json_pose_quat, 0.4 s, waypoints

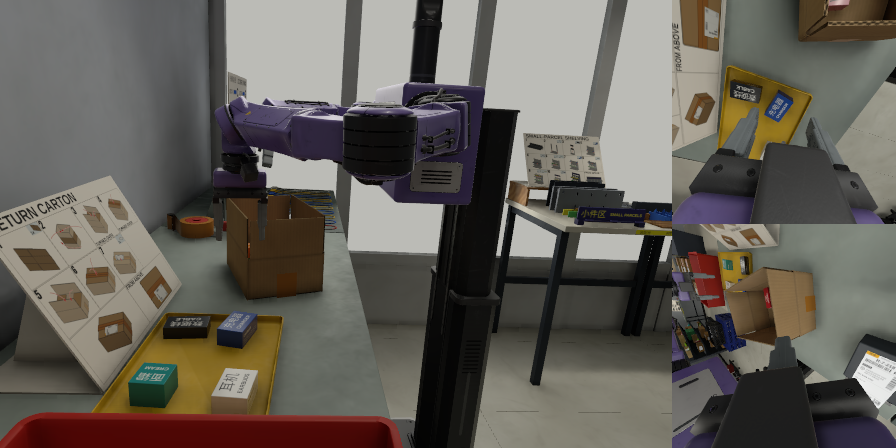R 421 -285 270, 0 71 -71, 26 -68 -68, 0. L 438 223 196, 0 -1 -100, -99 -12 1, 69. Base. Camera 336 1055 438, -10 -96 -25, -100 8 5
{"right": {"position": [0.421, -0.285, 0.270], "rotation": [0.379, -0.916, -0.122, -0.053], "gripper": 0.000}, "left": {"position": [0.438, 0.223, 0.196], "rotation": [0.004, 0.747, -0.665, 0.001], "gripper": 0.069}, "base": [0.000, 0.000, 0.000]}

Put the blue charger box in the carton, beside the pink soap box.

{"left": {"position": [0.437, 0.292, 0.098], "rotation": [0.000, 0.608, -0.794, -0.001]}}
